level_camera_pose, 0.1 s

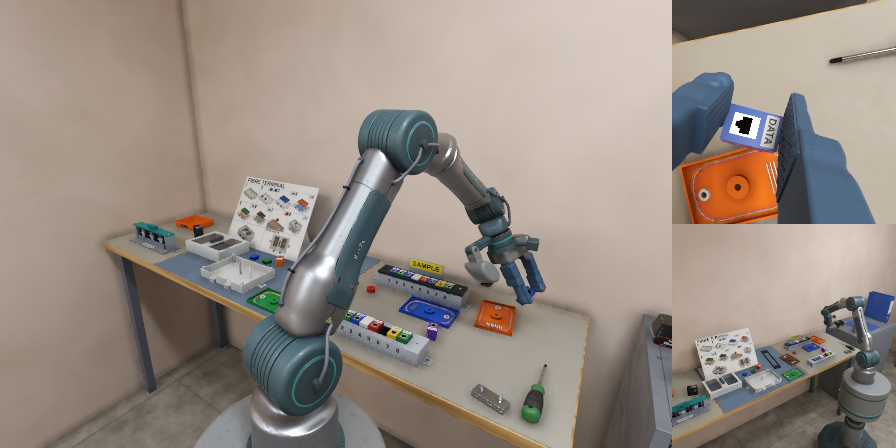R 465 463 800, 42 87 -26, -83 26 -49, 36. Base. Camera 597, 0 32 95, 100 0 0
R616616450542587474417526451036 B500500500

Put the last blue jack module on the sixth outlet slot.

R605616450526593473404523488027
